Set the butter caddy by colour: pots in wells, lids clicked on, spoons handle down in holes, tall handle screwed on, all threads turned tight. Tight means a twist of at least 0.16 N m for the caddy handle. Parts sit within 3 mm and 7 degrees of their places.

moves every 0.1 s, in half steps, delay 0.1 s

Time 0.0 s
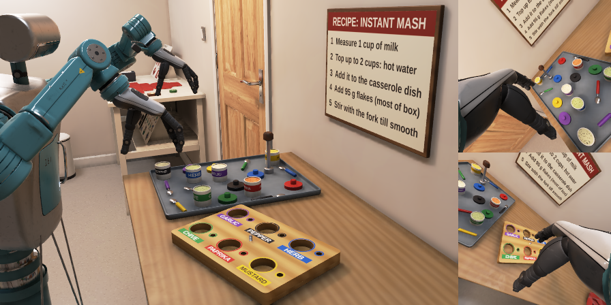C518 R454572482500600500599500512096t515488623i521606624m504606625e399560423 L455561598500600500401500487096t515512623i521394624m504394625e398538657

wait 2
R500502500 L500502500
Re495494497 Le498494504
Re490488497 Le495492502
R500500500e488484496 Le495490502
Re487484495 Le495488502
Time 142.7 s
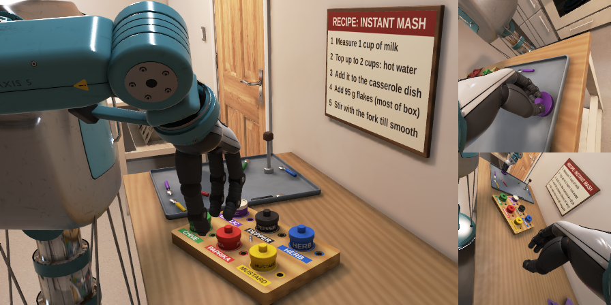C518 R493559367500600500547500588028t515526625i524568625m506569625e414512342 L460626608500600500539500592012t515466624i524439625m506439625e428530608

Lt503475489i498514495m499512494
Lt502476490m499511495
Li497513495
hold
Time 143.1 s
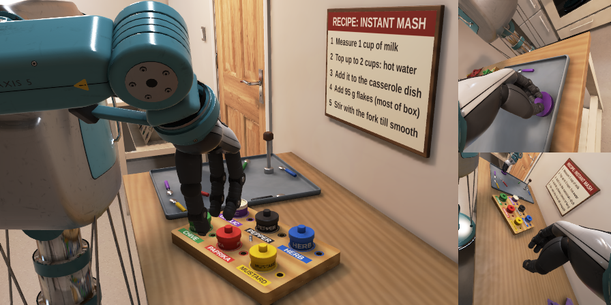C518 R493559367500600500547500588028t515526625i524568625m506569625e414512342 L460627608500600500539500592008t515464624i525441625m505441624e428530608

hold
L505470489
L511440474
L523434445
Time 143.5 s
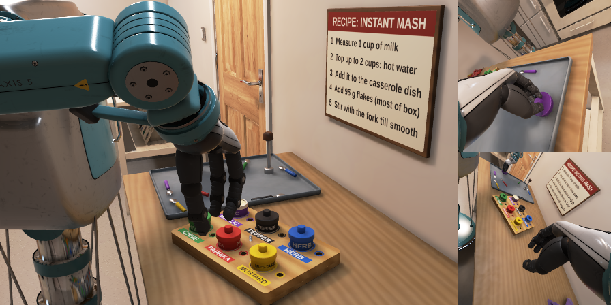C518 R493559368500600500547500588028t515526625i524568625m506569625e414512342 L461620605500600500539500592009t515464624i524441625m505441625e425526610

L536444415
L543456396
L545466393e522492496
L544474390e536496491
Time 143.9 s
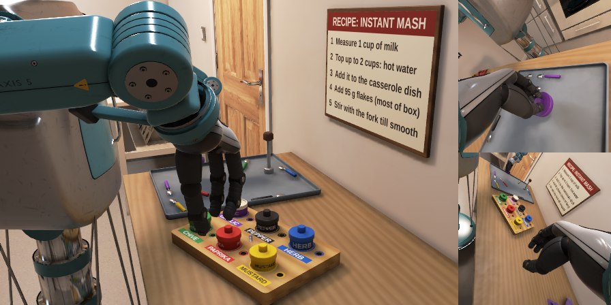C518 R493559367500600500547500588028t515526625i524568625m506569625e414512342 L469611585500600501539500592009t515464624i524441625m505441625e425523611

L545480388
L545486388500500500500
L547488389
L548488387
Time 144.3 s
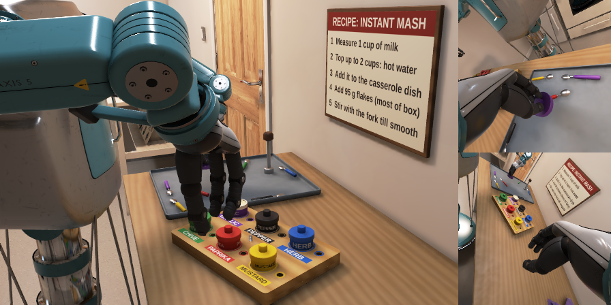C518 R493559367500600500547500588028t515526625i524568625m506569625e414512342 L479607561500600501539499592009t515464624i524441625m505441625e436525607

L546492387e570508464
L545496388e577508454
L547498389
L547500389
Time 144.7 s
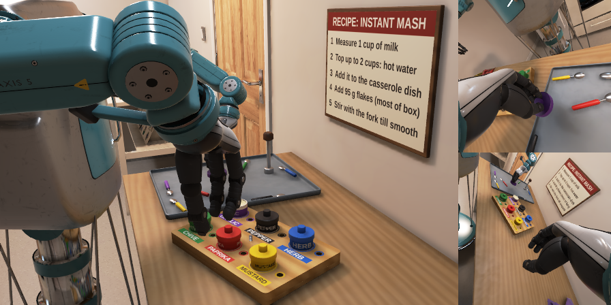C518 R493559367500600500547500588028t515526625i524568625m506569625e414512342 L488606537499600501539499592009t515464624i524441625m505441625e452527597

L545502388
L543504392e566514428
L540510399e559512427
L530520428e541516440
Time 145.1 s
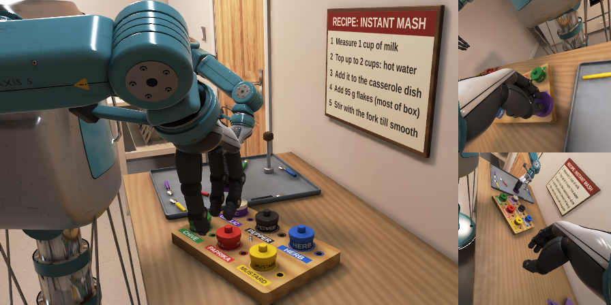C518 R493559367500600500547500588028t515526625i524568625m506569625e414512342 L497607514499600501539499592009t515464624i524441625m505441625e466530581

L517526457
L506518483
L502506496
Li497514495
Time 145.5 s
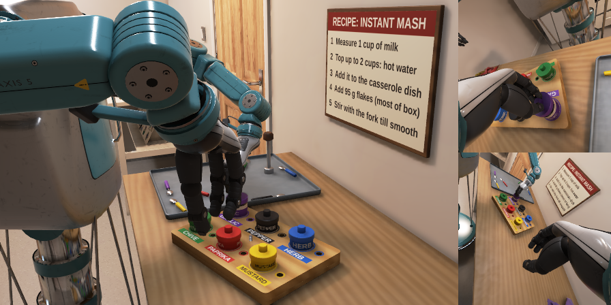C518 R493559368500600500547500588028t515526625i524568625m506569625e414512342 L499611508500600501539500592009t515464624i524441625m505441625e468533576

hold
hold
hold
hold
hold
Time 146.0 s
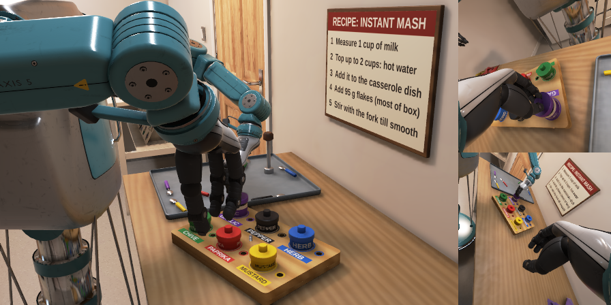C518 R493559367500600500547500588028t515526625i524568625m506569625e414512342 L500611508500600501539500592009t515464624i523440626m505441625e468533576

L501502503498500504500
L501504503499500506500
L501506503
L500508500
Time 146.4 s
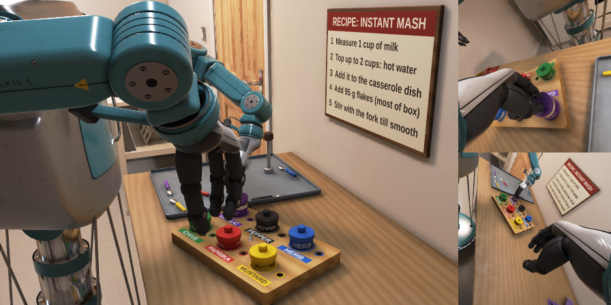C518 R493559367500600500547500588028t515526625i524568625m506569625e414512342 L500612509497600500539501592009t515464624i523440626m505441625e468534575

L500512500
L500516500
L500516500
L500516500
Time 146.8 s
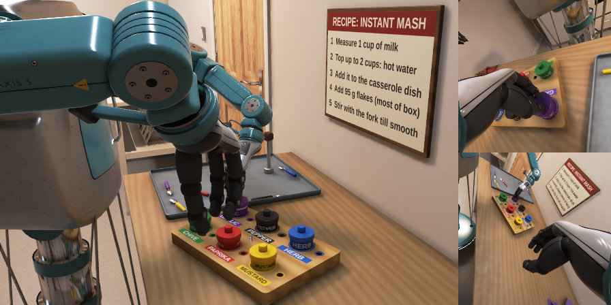C518 R493559367500600500547500588028t515526625i524568625m506569625e414512342 L500614509497600500539501592009t515464624i523440625m505441624e468536574

L500516500
L500520500
L500520500
hold
L499512502
L499504502
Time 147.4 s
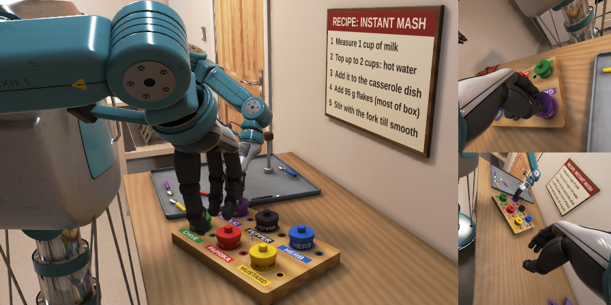C518 R492559368500600500547500588028t515526625i524568625m506569625e414512342 L500615509497600500539501592009t515465624i523441625m505441624e468536574

L499498502
L500492500
L500490500
hold
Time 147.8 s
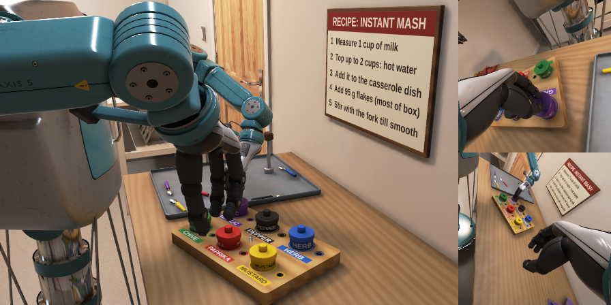C518 R493559367500600500547500588028t515526625i524568625m506569625e414512342 L500614509497600500539501592009t515464624i523441625m505441625e468536574

hold
hold
hold
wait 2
L500504500
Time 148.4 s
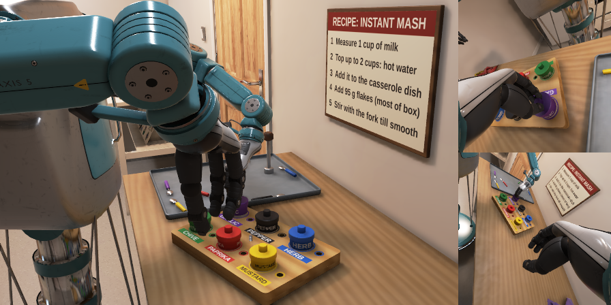C518 R493559367500600500547500588028t515526625i524568625m506569625e414512342 L500613509497600500539501592009t515464624i523441625m505441625e468536575

L500508500t502482493i499510496m500508496
Lt501494498i500503499m500503499
Lt500501500i500499500m500499500
Lt500501500i499499500m500499500
